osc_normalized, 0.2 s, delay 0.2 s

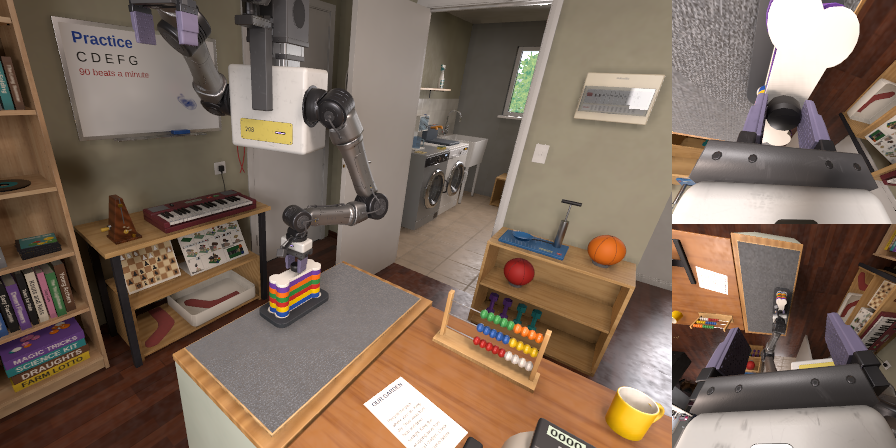R 569 100 818, 0 0 -100, 0 -100 0, 94. L 219 193 176, 0 0 -100, -17 -99 0, 39. Base. Camera 1116 670 763, -86 -33 -39, -38 92 6

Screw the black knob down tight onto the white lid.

[0.000, 0.000, 0.000, 0.000, 0.000, 0.000, -1.00, 0.000, 0.000, 0.000, -0.006, -0.002, -0.653, 0.39, 0.000, 0.000, 0.000]
